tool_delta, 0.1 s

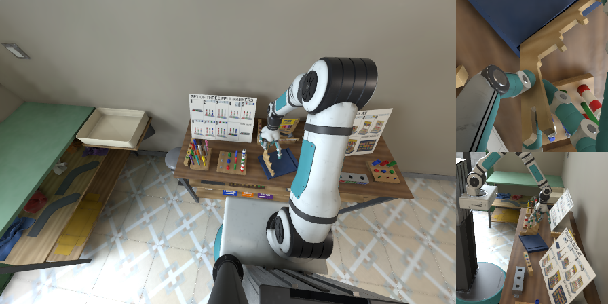R 227 755 488, 1 99 -16, -96 -3 -29, 3, tips 0 -8 146, 89 -29 145, 6 8 146, -6 8 146, -89 -29 145. Base. Camera 902, 0 86 51, 100 0 0

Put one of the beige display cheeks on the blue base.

R495500502500500500497t500517489i500500500m496488493r504488493l500500500 B500500500
